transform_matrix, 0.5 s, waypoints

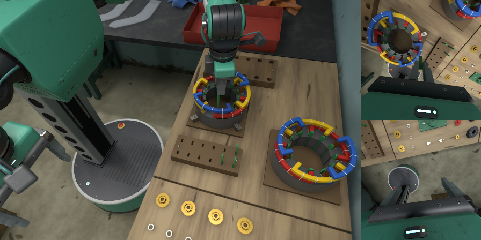R 372 -396 361, 0 0 -100, 0 -100 0, 110. L 597 25 234, 1 -1 -100, 33 -94 1, 12. Base. Camera 679 -437 729, -26 53 -81, 94 32 -9
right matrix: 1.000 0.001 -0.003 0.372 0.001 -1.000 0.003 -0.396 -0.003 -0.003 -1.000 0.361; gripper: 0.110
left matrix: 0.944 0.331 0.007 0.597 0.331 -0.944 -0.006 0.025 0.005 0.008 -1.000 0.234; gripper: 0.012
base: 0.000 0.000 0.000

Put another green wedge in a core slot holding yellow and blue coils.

right matrix: 1.000 0.001 -0.001 0.372 0.001 -1.000 0.002 -0.397 -0.001 -0.002 -1.000 0.361
left matrix: 0.861 0.509 -0.004 0.541 0.509 -0.861 -0.006 0.101 -0.007 0.004 -1.000 0.193; gripper: 0.007
